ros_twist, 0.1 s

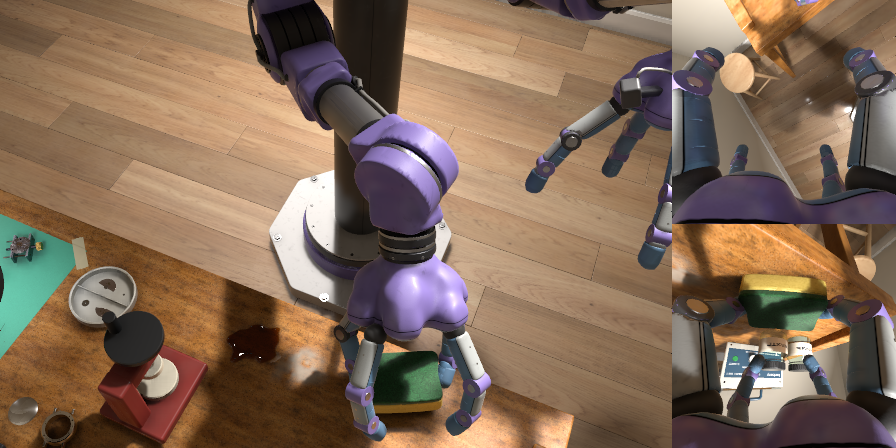R 823 -267 57, 55 -14 -82, 74 54 41, 113, tips 0 -73 179, 65 2 179, 0 60 178, -60 0 178. L 727 39 175, 30 -32 -90, -54 -84 12, 195, tips 0 110 179, 110 0 179, 0 -110 179, -110 0 179. Camera 1068 -437 808, -55 19 -82, 32 95 0

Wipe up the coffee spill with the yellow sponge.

right_twist: {linear: {x: -0.053, y: -0.060, z: 0.085}, angular: {x: 0.00, y: 0.00, z: 0.09}}
right_gripper: {position: 0.114}
right_thumb: {thumb_x: 0.000, thumb_y: 0.011, thumb_z: 0.000}
right_index: {index_x: 0.030, index_y: 0.000, index_z: 0.000}
right_middle: {middle_x: 0.000, middle_y: 0.039, middle_z: 0.000}
right_ring: {ring_x: -0.039, ring_y: 0.000, ring_z: 0.000}
left_twist: {linear: {x: 0.000, y: 0.000, z: 0.000}, angular: {x: 0.00, y: 0.00, z: 0.00}}
left_gripper: {position: 0.195}
left_thumb: {thumb_x: 0.000, thumb_y: 0.000, thumb_z: 0.000}
left_index: {index_x: 0.000, index_y: 0.000, index_z: 0.000}
left_middle: {middle_x: 0.000, middle_y: 0.000, middle_z: 0.000}
left_ring: {ring_x: 0.000, ring_y: 0.000, ring_z: 0.000}
